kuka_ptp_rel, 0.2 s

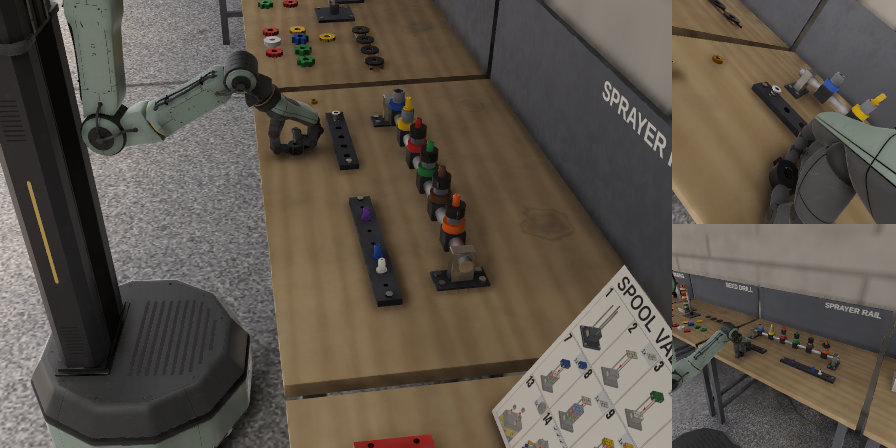R joints 6 -13 134 17 -87 -24, 446 38 802, 0 0 -100, 93 38 0, 16, tips 23 31 129, 23 80 130, 8 52 81, -13 48 73. Torso joints 580. Base. Camera 502 -1509 1685, 2 82 -58, 100 -3 -1

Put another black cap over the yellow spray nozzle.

PTP_REL {A1 -0.07, A2 1.20, A3 1.71, A4 -0.05, A5 -2.77, A6 0.89}
GRIP(1.2)
SET_middle({middle_x 0.0, middle_y -0.2, middle_z -1.5})
SET_ring({ring_x 0.0, ring_y 0.0, ring_z -0.9})
